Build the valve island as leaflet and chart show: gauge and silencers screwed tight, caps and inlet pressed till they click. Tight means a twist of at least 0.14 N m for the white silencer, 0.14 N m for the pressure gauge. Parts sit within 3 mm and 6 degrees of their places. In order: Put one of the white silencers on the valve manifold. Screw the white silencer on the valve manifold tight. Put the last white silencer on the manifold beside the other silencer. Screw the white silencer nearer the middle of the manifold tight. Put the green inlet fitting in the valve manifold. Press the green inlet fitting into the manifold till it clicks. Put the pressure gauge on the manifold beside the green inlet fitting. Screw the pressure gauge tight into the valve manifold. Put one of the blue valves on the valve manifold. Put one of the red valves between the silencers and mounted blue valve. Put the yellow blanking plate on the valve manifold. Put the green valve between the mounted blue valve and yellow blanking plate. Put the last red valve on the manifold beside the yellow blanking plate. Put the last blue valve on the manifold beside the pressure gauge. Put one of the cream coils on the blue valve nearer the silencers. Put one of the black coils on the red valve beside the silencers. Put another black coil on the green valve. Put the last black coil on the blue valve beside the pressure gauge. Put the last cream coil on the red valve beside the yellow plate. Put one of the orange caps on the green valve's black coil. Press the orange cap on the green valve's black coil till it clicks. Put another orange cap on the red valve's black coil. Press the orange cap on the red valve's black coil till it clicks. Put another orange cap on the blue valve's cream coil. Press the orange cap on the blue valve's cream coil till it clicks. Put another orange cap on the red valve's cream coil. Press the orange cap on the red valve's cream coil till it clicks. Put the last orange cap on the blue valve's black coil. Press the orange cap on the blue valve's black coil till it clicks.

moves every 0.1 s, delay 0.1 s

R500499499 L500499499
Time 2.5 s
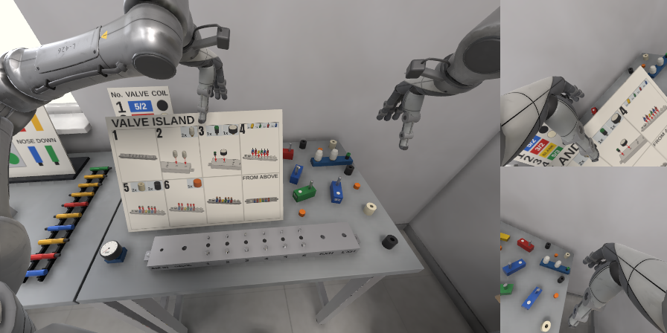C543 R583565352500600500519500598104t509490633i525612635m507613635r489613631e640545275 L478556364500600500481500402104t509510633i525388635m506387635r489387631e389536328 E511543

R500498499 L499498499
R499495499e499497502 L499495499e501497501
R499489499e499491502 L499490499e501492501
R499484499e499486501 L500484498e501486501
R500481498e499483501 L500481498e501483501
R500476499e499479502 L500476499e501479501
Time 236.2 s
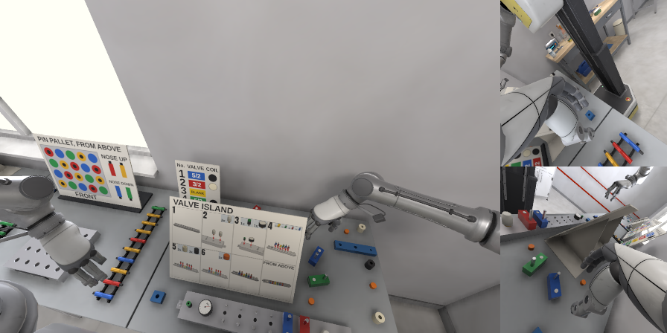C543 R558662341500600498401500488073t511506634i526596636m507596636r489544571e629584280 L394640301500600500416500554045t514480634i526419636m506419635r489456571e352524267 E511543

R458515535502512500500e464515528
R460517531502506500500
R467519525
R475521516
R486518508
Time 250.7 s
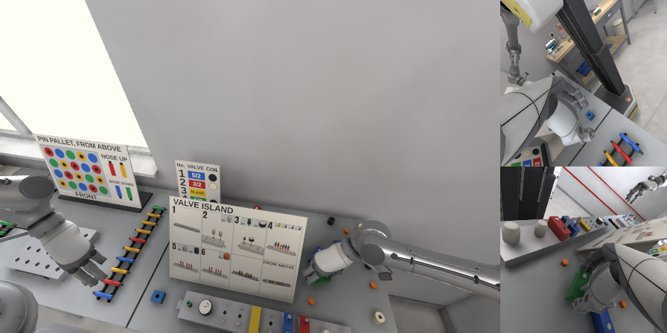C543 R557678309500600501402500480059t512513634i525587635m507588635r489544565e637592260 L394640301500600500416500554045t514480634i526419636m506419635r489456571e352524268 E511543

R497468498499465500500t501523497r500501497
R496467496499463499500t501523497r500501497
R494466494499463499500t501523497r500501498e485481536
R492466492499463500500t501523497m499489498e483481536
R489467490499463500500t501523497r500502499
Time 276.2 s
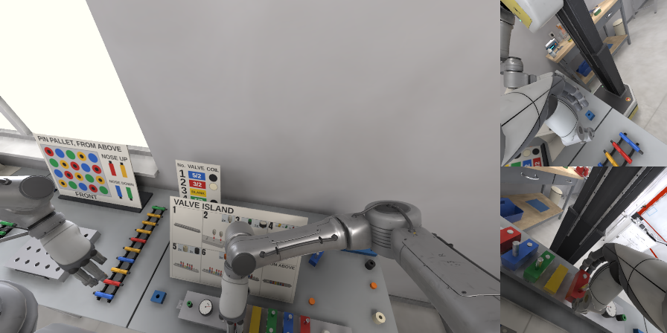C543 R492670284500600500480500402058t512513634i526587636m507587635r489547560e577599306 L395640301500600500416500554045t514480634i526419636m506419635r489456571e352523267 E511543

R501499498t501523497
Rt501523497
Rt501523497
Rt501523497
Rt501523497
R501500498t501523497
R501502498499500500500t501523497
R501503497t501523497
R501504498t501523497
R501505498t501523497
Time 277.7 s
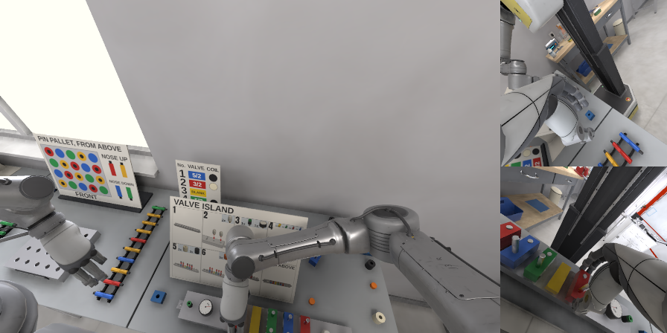C543 R492675283500600499480499402058t512513634i526587636m507587635r489547560e576602305 L395640301500600500416500554045t514480634i526419636m506419635r489456571e352523267 E511543

R501503499t501523497
Rt501523497
Rt501523497
Rt501523497
Rt501523497
Rt500512499i499494499m500494499
Rt500499500i500499500m500499500
Ri500501500m500501500
hold
R501497499t500500499i500501500m500501500
R501494499t500499500i500501500m500501500
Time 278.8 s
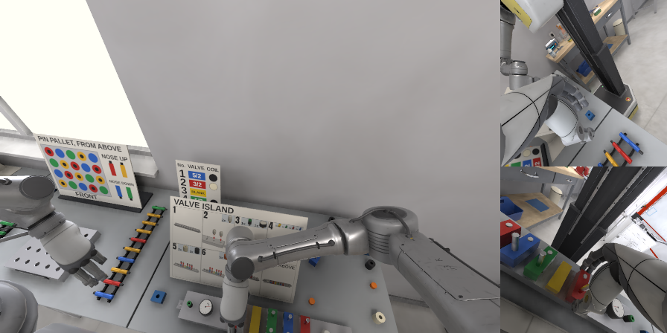C543 R492676284500600499480499402062t512510634i526589636m507589635r489547560e576602305 L395640301500600500416500554045t514480634i526419636m506419635r489456571e352524267 E511543

R501487499t499496500i500505500m500505500
R501479499i500504500m500504500
R500470499t500498500r500499503
R500463499t500501500r500499505
R501462498r500499506
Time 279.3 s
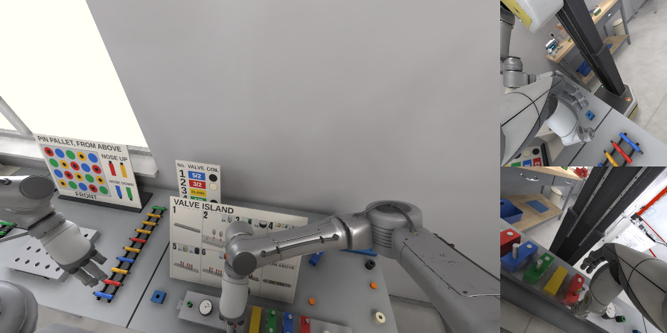C543 R492668284500600500480500402070t511507634i526593636m507593635r489547561e577598307 L395640301500600500416500554045t514480634i526419636m506419635r489456571e352523267 E511543

R501467499r500499506
R501478499500500500500r500499505
R501492499r500498504
R501501498
Rr500499502
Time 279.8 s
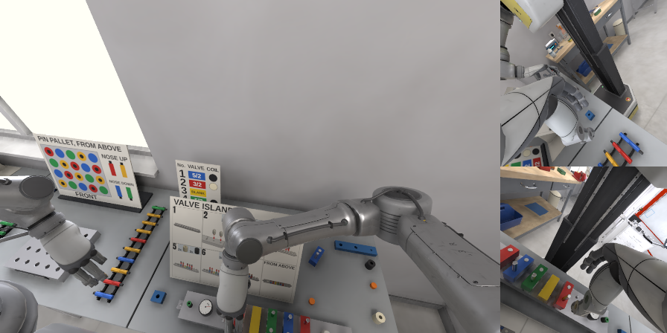C543 R492654283500600500480500402069t512508634i526593636m507593635r489545569e579592310 L395640301500600500416500554045t514480634i526419636m506419635r489456571e352523267 E511543

hold
R500499499501500500500
hold
hold
R501500499 B497503500
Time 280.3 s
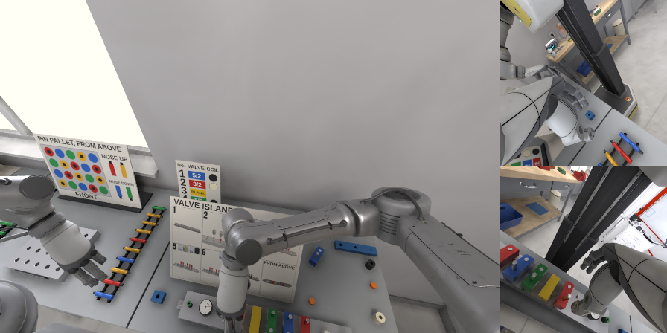C543 R492655283500600500480500402069t512508634i526593636m507593635r489543571e579592310 L395640301500600500416500554045t514480634i526419636m506419635r489456571e352523267 E511543

B489513499
B479525497
B471534496
B469536497
B473531498
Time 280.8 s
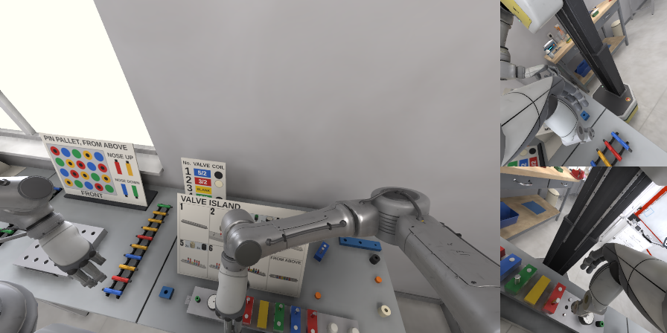C543 R490655283500600500480500402069t512508634i526593636m507593635r489543571e576592309 L394640300500600500416500554045t514480634i526419636m506419635r489456571e350523265 E511543

B482520499
hold
hold
hold
hold
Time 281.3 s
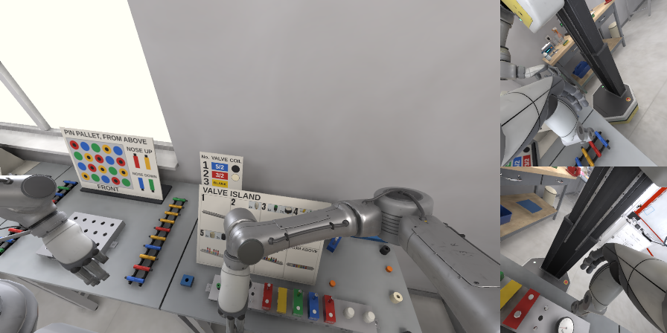C543 R493655284500600501480501402069t512508634i526593636m507593635r489543571e581592310 L396640302500600500416500554045t514480634i526419636m506419635r489456571e353524268 E511543

hold
hold
hold
hold
hold
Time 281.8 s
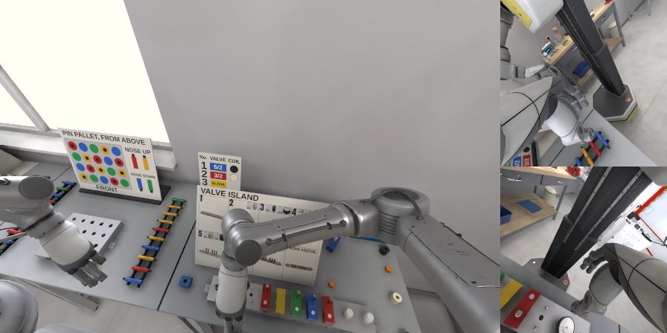C543 R492655284501600501480501402069t512508634i526593636m507593635r489543571e579592310 L395641301500600500416500554045t514480634i526419636m506419635r489456571e353523268 E511543

L502499499 E493504
E471515
E443530
R499499498 E422541
E421542
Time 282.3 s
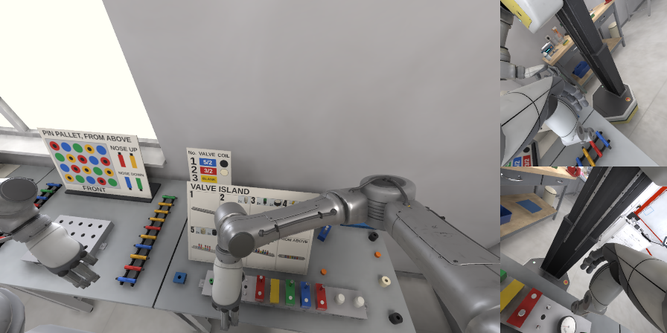C545 R487654283500600500489500401069t512508634i526593636m507593635r489543571e571591317 L389639292500600500411500546045t514480634i526419636m506419635r489456571e349522255 E506546

E443530
hold
hold
hold
hold
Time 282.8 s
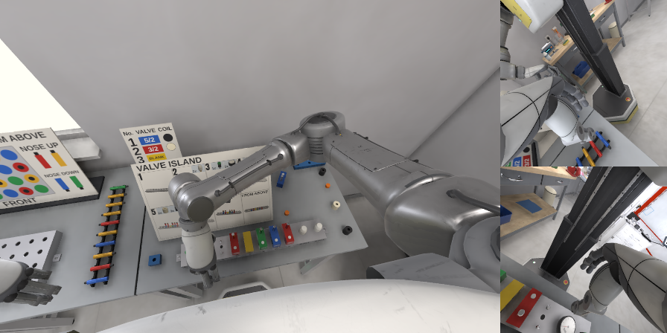C554 R472651280500600500517500401069t512508634i526593636m507593635r489543571e544588336 L376637262500600500402500520045t514480634i526419636m506419635r489456571e348520215 E490554

hold
hold
R502495499t500499500i500502500m500502500
R502488499t500498500
R502478501500504500500i500502500m500502500
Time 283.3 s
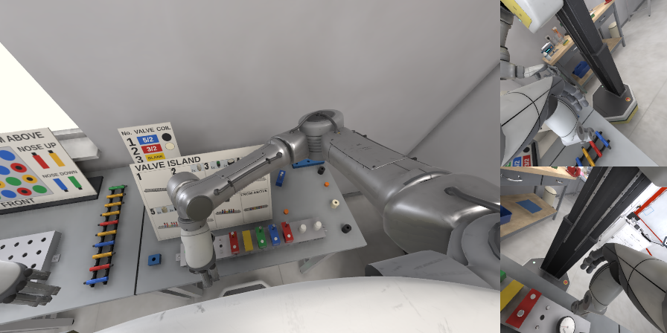C554 R472650280500600500517500402070t512508634i526594636m507594635r489543571e543588337 L376637261500600500402500519045t514480634i526419636m506419635r489456571e348520214 E489554

R502468502500509499500
R504458506500515498500
R506450511500520498500
R510449520500525498500
R513451528499527497500
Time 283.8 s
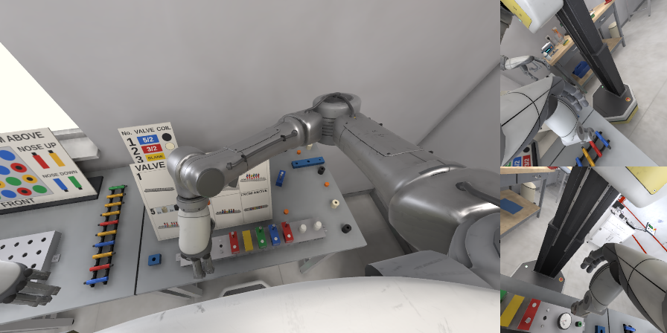C554 R474630284502600501494501400073t511506634i526595636m507595635r489543571e549579341 L376637261500600500402500519045t514480634i526419636m506419635r489456571e348520214 E489554

R516458536499530497500
R519466543498532497500
R521476549498534497500
R523484552497535496500
R524492554497537497500
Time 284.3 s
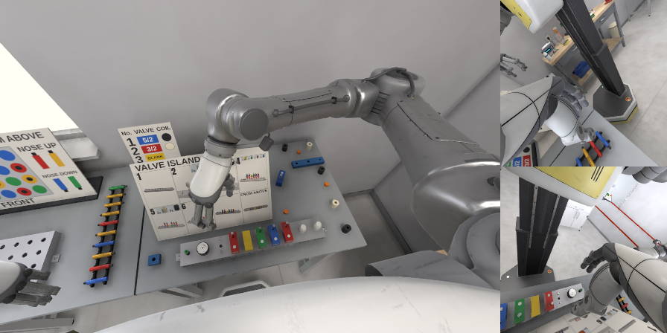C554 R481614302506600497447500415073t511506634i526595636m507595635r489543571e574567343 L376637261500600500402500519045t514480634i526419636m506419635r489456571e348520214 E489554

R524496554497538497500
R526498553497538498500
R528498552497538498500e544488481
R530497550497539498500
R532495547497539499500
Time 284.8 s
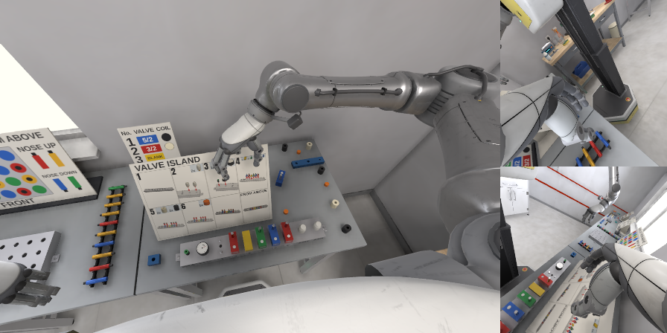C554 R495611331504599485404500473073t511506634i526595636m507595635r489543571e600561334 L375636261500600500402500519045t514480634i526419636m506419635r489456571e348520214 E489554

R535493543497538500500
R539491540497538500500
R542490535497539501500
R543493531498539501500
R541503527498539502500
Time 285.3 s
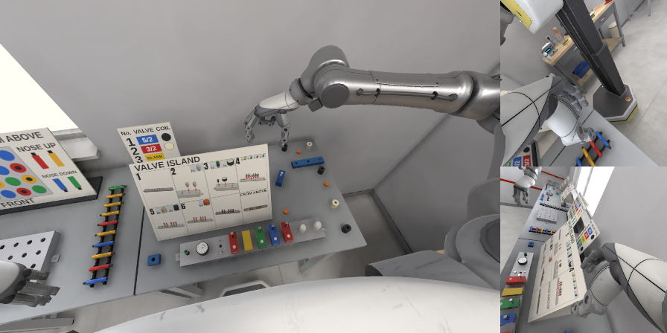C554 R513606352491598480408500540073t511506634i526595636m507595635r489543571e620555321 L375636261500600500402500519045t514480634i526419636m506419635r489456571e348520214 E489554

R537516523498539502500
R531533519498538502500
R526546516498538502500
R520554511499537503500
R515558507500535503500
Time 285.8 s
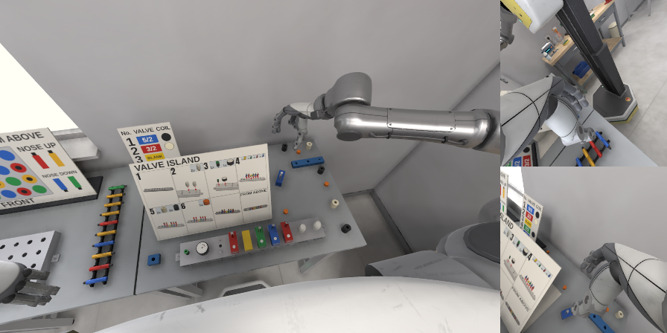C554 R529620364476596486454501589073t511506634i526595636m507595635r489543571e631563307 L375636261500600500402500519045t514480634i526419636m506419635r489456571e348520214 E489554

R511560503500533503500
R507560501500532503500
R505559499501530502500e476567476
R502557498501528502500e472561476
R501551498501525502500e471552478
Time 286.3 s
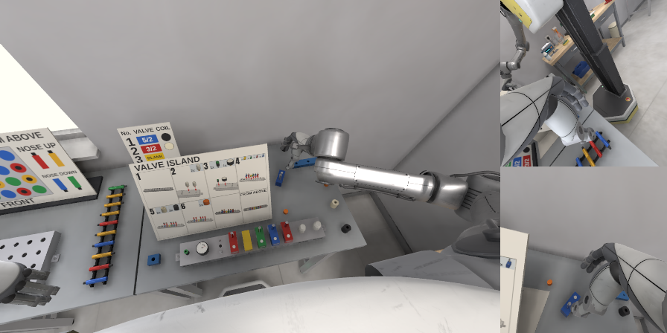C554 R533649366467594502508501600073t511506634i526595636m507595635r489543571e625596295 L375636261500600500402500519045t514480634i526419636m506419635r489456571e348520214 E489554

R500541497501521501500
R500528497501514500500
R500517497501508500500
R500509498501504500500
R500503499
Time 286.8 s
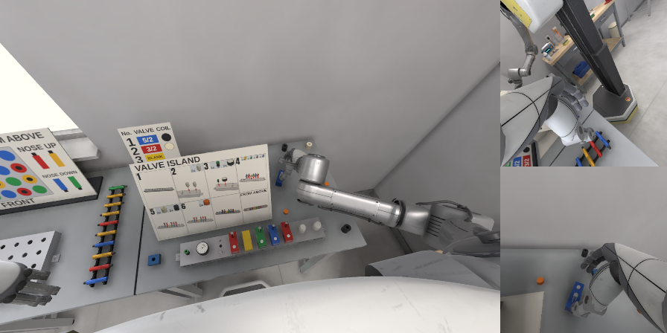C554 R533665366467594512534500594073t511506634i526595636m507595635r489543571e615614286 L375637261500600500402500519045t514480634i526419636m506419635r489456571e348520214 E489554

hold
hold
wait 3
R500500499
hold
hold
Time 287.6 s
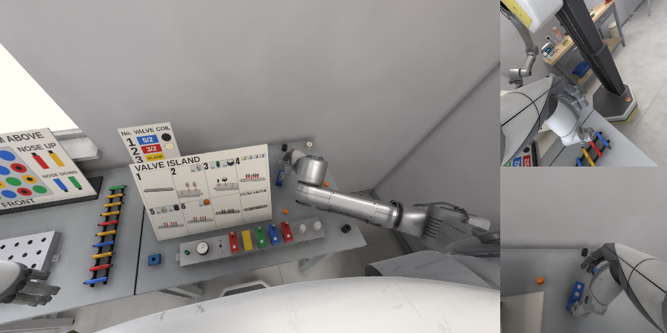C554 R533666366467594512535500594073t511506634i526595636m507595635r489543571e614615286 L375637261500600500402500519045t514480634i526419636m506419635r489456571e348520214 E489554

R501499499
hold
R501502499
R501507498
R501513498
R500519498499499501500
R500521499e496505498
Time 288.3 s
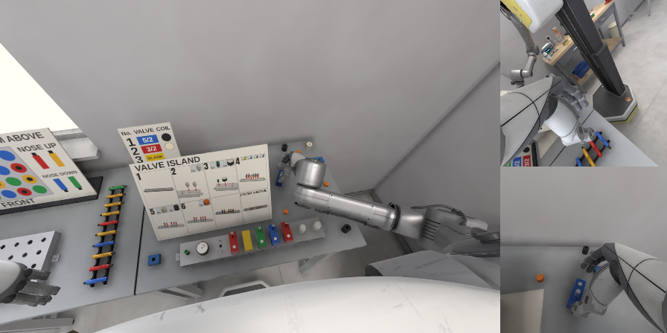C554 R533670366467594512535500594073t511506634i526595636m507595635r489543571e613616285 L375637261500600500402500519045t514480634i526419636m506419635r489456571e348520214 E489554

R501521499500500500500e495506498
R501517499e495506497
R501513499
R501507499
R501503499 L501499499
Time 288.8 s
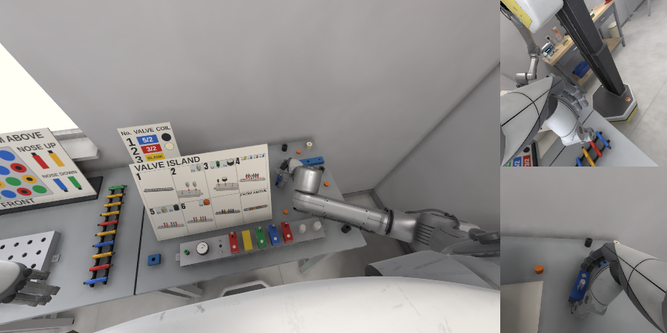C554 R532679366467594511534501594073t511506634i526595636m507595635r489543571e611619283 L375636261500600500402500519045t514480634i526419636m506419635r489456571e348520214 E489554

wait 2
Rt501504500i500497500m500496500
Rt501506500i500495500m500495500
Rm500495500
Rt501505500i500495500m500495500
Rt501505500i500495500m500495500
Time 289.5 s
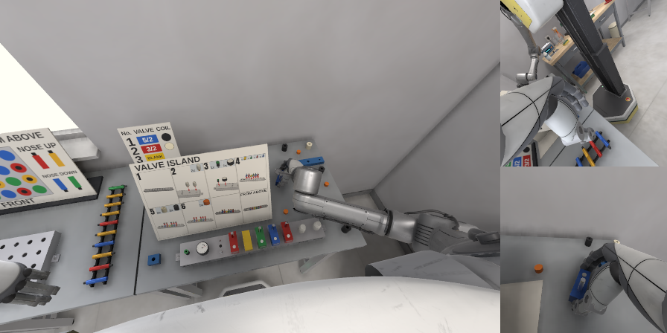C554 R532679366467594512534501594063t512511634i526591636m507591636r489543571e611620283 L375636261500600500402500519045t514480634i526419636m506419635r489456571e348520214 E489554

Rt500500501i500495500m500499500
Rt500504500i500499500m500498499
Rt501514499i499496500m500495499r500500497
Rt502523497i499492499m500491498
Rt501523497i499490499m500490498r500500497
R501495499500499500500t501523497i499488499m499488498r500500497
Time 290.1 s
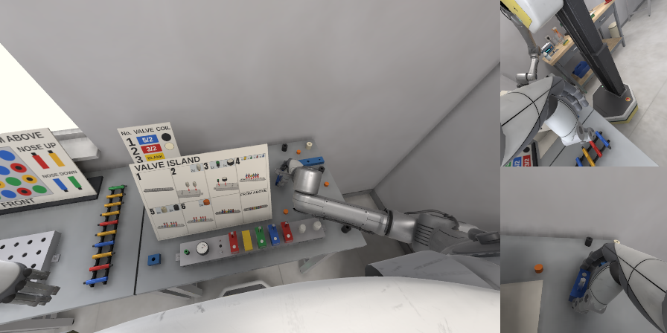C554 R532679366467594512534501594059t512513634i525589636m507589635r489543569e611619283 L375636261500600500402500519045t514480634i526419636m506419635r489456571e348520214 E489554

R501489499500498500500t501522497m499487498r500500497
R501479500500493500500t501522497r500500497
R502469500501487500500t501523497m500488498r500500497e520475514
R502458500500482501500t501523497r500501497e527462519
R502450500500479501500t501523497r500501497e530452523
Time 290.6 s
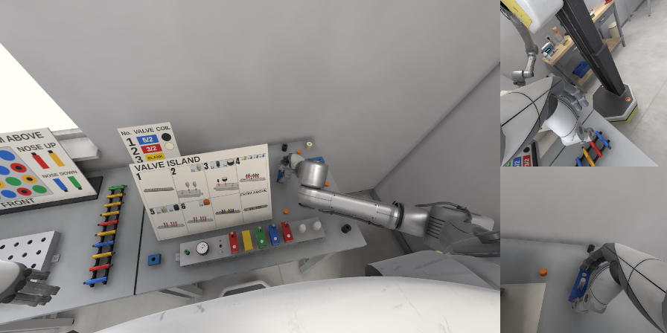C554 R532670366466594508522500598058t512513634i525588636m507588635r490544564e615614286 L375636261500600500402500519045t514480634i526419636m506419635r489456571e348520214 E489554

R501444499500475500500t501523497r500501497
R500442497500473500500t501523497
R500441496499471500500t501523497r500501498
R500441495499469501500t501523497r499502499
R499442493499468501500t501523496
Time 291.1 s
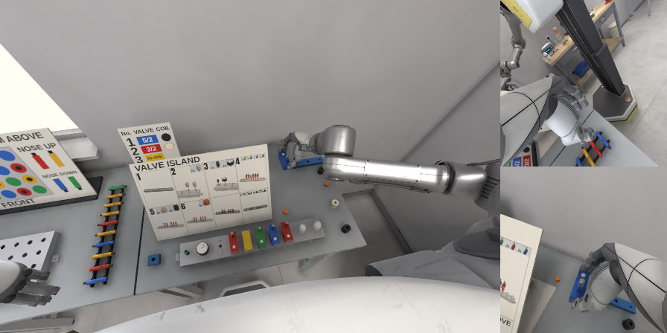C554 R532643364466594492477500597058t512513634i525588636m507588635r489545561e630586297 L375637261500600500402500519045t514480634i526419636m506419635r489456571e348520214 E489554

R499443491500468501500t501523496
R498447488500469500500t500522496i500497499m500485496
R497453485499469500500t500521496
R496460480499469500500t500521496
R494466475499469500500t500520497i500495500
